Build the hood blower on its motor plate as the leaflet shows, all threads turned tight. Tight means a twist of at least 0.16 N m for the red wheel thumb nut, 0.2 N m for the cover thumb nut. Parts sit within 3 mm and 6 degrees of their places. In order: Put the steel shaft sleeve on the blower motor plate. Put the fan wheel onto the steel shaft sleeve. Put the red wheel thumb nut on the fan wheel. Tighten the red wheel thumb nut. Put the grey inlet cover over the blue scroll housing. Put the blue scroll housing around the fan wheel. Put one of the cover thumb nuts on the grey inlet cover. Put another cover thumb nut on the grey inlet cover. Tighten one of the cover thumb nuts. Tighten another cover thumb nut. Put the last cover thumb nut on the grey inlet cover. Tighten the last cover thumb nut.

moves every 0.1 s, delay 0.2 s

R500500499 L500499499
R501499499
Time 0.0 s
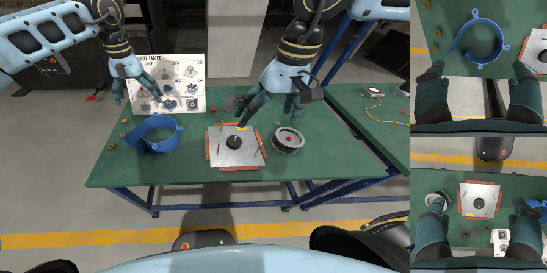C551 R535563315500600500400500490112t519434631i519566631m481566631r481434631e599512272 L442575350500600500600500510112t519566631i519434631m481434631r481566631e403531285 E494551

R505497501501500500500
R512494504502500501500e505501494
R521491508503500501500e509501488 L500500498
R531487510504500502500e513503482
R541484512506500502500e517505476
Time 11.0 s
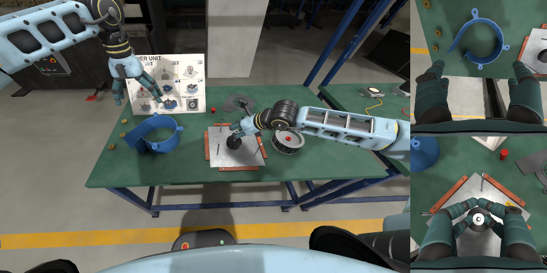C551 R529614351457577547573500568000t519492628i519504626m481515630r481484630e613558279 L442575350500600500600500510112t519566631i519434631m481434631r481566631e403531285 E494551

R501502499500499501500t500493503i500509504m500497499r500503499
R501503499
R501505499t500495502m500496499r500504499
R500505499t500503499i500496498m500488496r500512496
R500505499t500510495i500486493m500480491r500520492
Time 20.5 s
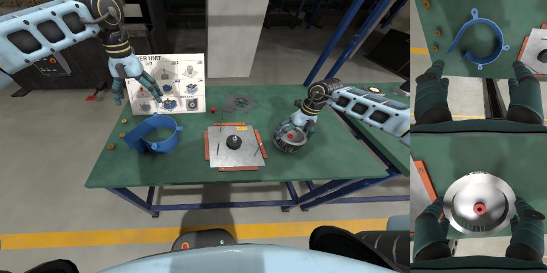C551 R592618349500600500600500496112t519437631i519567630m481567629r481437631e615554276 L442575350500600500600500510112t519566631i519434631m481434631r481566631e403531285 E494551

R436449498500503500500e482482525
R427459498499503500500e476480530
R422469498499503500500
R419476497499503500500
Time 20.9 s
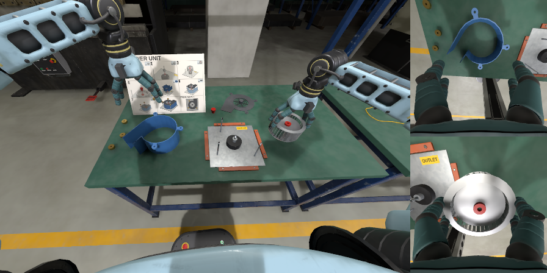C551 R576599349500600500600500492112t519437631i519567630m481567629r481437631e610549282 L442575350500600500600500510112t519566631i519434631m481434631r481566631e403531285 E494551

R417483497500503500500
R418490497500503500500
R427503497
R441516497500502500500
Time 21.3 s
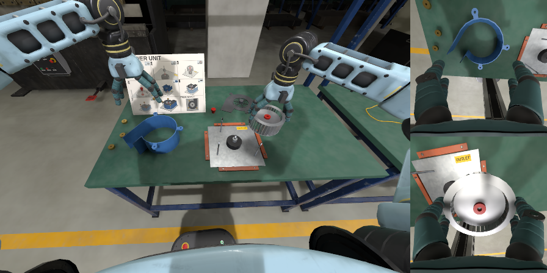C551 R550592349501600499599499489112t519437631i519567630m481567629r481437631e599544294 L442574350500600500600500510112t519566631i519434631m481434631r481566631e403531285 E494551

R462529498
R480537498
R492542498e494514506
R498543498e497514504
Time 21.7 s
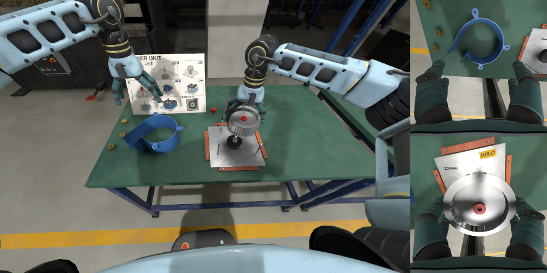C551 R533596348502600499599498487112t519437631i519567630m481567629r481437631e592545300 L442575350500600500600500510112t519566631i519434631m481434631r481566631e404531285 E494551

R500540499
R500535499
R500524499
hold
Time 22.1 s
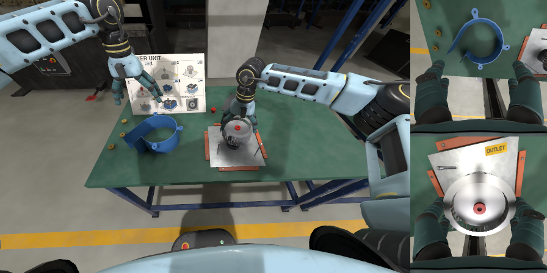C551 R531610348501600499599499487112t519437631i519567630m481567629r481437631e590549301 L442574350500600500600500510112t519566631i519434631m481434631r481566631e403531285 E494551

Rt499518504i501476506m501475506r501517504
hold
hold
R501501498501501501500
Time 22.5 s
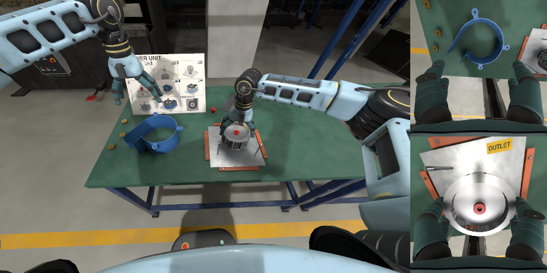C551 R531616348501600499599499487112t519437631i519567630m481567629r481437631e590552301 L442574350500600500600500510112t519566631i519434631m481434631r481566631e403531285 E494551

R502503498
R502504498
R501505498
R500505498
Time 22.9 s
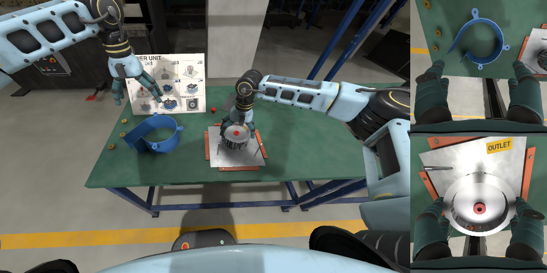C551 R531617348500600500599500486112t519437631i519567630m481567629r481437631e591552301 L442574350500600500600500510112t519566631i519434631m481434631r481566631e403531285 E494551

R500505499
R500506499
R500506499
R500505499
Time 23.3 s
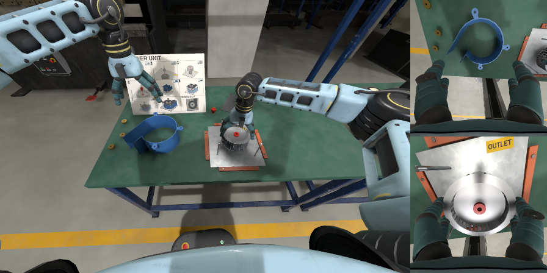C551 R531619348500600500599500486112t519437631i519567630m481567629r481437631e591553301 L442574350500600500600500510112t519566631i519434631m481434631r481566631e403531285 E494551

hold
hold
hold
hold
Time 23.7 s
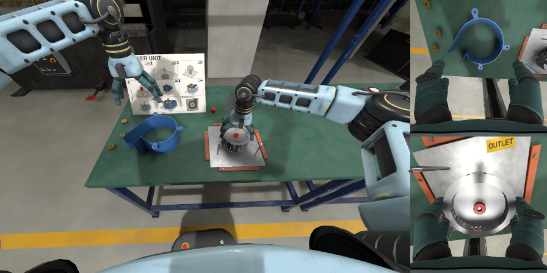C551 R531621348500600500599500486112t519437631i519567630m481567629r481437631e591554301 L442574350500600500600500510112t519566631i519434631m481434631r481566631e403531285 E494551

R500502498
R500506498
R500509499
R500509499
R500507499
R500509499t499514503i501482505m501481505r501513503
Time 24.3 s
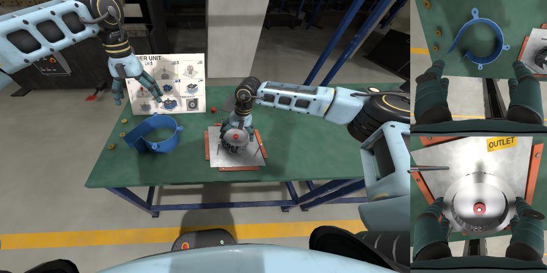C551 R531622348500600500599500486112t519437631i519567630m481567629r481437631e591554301 L442574350500600500600500510112t519566631i519434631m481434631r481566631e403531285 E494551

Rt500505501i500494502m500494502r500504501
Rt500499500i500501500m500501500r500499500
Rt500497500i500503499m500503500r500497500
Rt500495499i500504498m500505498r500495499
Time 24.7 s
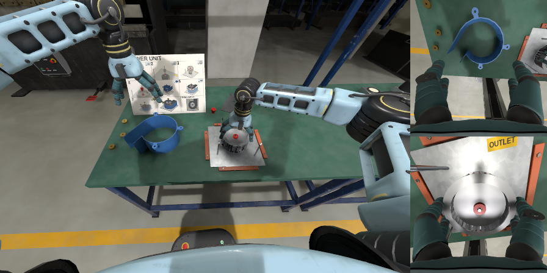C551 R531623349500600501599500486112t519436630i519568629m481568629r481437631e591555302 L442574351500600500600500510112t519566631i519434631m481434631r481566631e404531286 E494551

Rt500490496i500507496m500507497r500490496
Rt500492496i500505497m500504497r500492496
Rt500496498i500502499m500501499r500495497
hold
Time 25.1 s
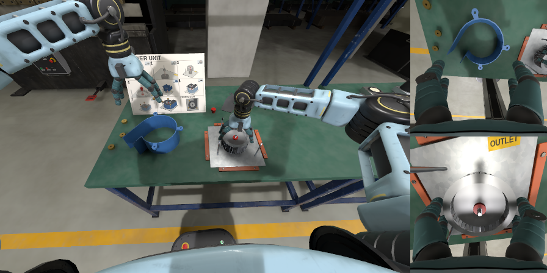C551 R531625348500600500599500486112t519429628i519573627m481574627r481430629e591555301 L442574350500600500600500510112t519566631i519434631m481434631r481566631e403531285 E494551

Ri500498501
hold
hold
R500487499
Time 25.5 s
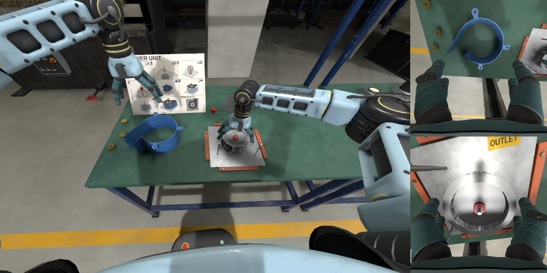C551 R531625348500600500599500486112t519427627i519574627m481574626r481427627e591555301 L442574350500600500600500510112t519566631i519434631m481434631r481566631e403531285 E494551

R500474499
R500462499
R501457498
R505454498500503500500
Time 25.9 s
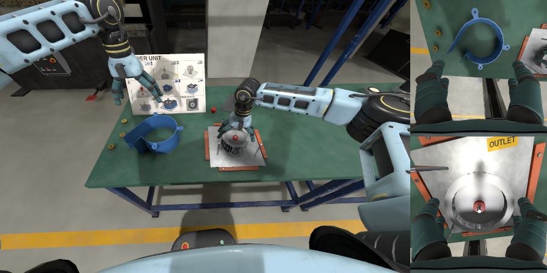C551 R531620348500600500599500486112t519427627i519573627m481574627r481427627e591553301 L442574350500600500600500510112t519566631i519434631m481434631r481566631e403531285 E494551

R513455496500507500500
R533462494500512500500e520484484
R553471491500516500500
R571483488499519500500
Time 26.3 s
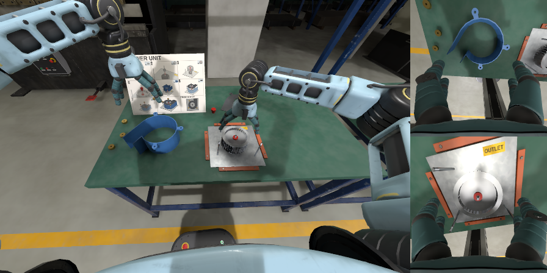C551 R534606348500600501598500481112t519427627i519573627m481574627r481427627e595548298 L442574350500600500600500510112t519566631i519434631m481434631r481566631e404531285 E494551

R580493486499521500500
R585501486499522499500
R586505486499522499500
R585506485499522499500
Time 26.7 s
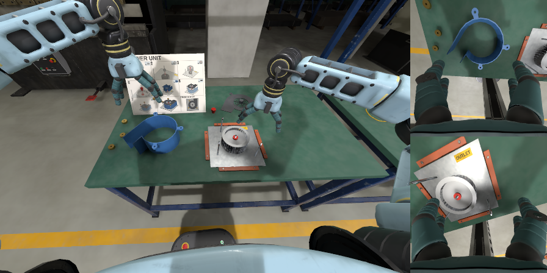C551 R556600345499600500592501461112t519427627i519573627m481574627r481427627e609548285 L442574350500600500600500510112t519566631i519434631m481434631r481566631e403531285 E494551

R582506485499521499500
R570506487500518499500
R554505490500514499500
R534503493500509499500
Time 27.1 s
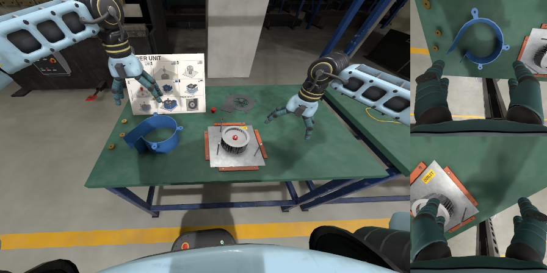C551 R579602341499600500582501443112t519427627i519573627m481574627r481427627e616551273 L442574350500600500600500510112t519566631i519434631m481434631r481566631e403531285 E494551

hold
hold
hold
hold
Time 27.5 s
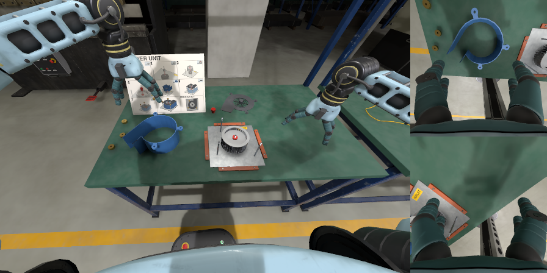C551 R594603339499600500574500433112t519427627i519573627m481574627r481427627e619553266 L442574351500600500600500510112t519566631i519434631m481434631r481566631e403531285 E494551

hold
E492499
E469496
E436492
E405488
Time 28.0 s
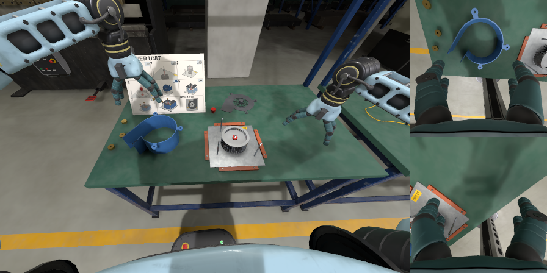C551 R593603339500600500574500433112t519427627i519573627m481574627r481427627e619553267 L441574350500600500599500510112t519566631i519434631m481434631r481566631e403531284 E494551

E385486
E381485
E396487
E426491
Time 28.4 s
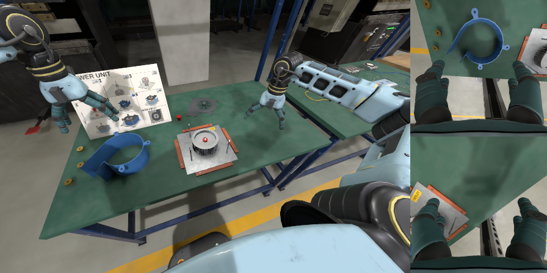C548 R542604369500600500595500469112t519427627i519573627m481574627r481427627e595554313 L398575317500600500587500550112t519566631i519434631m481434631r481566631e390532242 E470548

hold
hold
hold
hold
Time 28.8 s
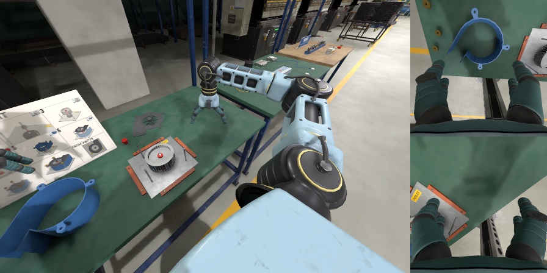C546 R499605376500600500600500499112t519427627i519573627m481574627r481427627e566555339 L378576283500600500568500573112t519566631i519434631m481434631r481566631e392533209 E453546

hold
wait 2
B499499502
B498497506
B496494513
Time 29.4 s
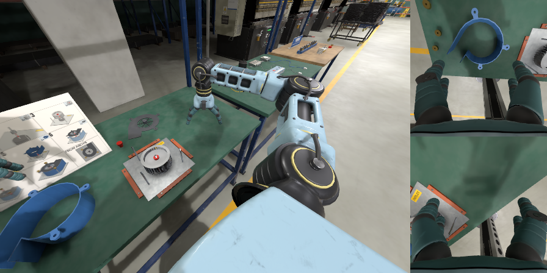C546 R496605376500600500600500501112t519427627i519573627m481574627r481427627e564555340 L377576281500600500566500575112t519566631i519434631m481434631r481566631e393533207 E451546

B493491520
B490487527
B489484534
B487481540
